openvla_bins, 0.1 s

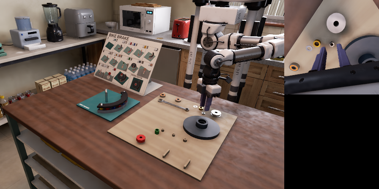R 288 54 955, -3 89 46, 32 45 -84, 27. Base. Camera 536, 2 -89 -46

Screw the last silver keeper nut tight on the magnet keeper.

128 128 128 128 127 128 62 128 128 128
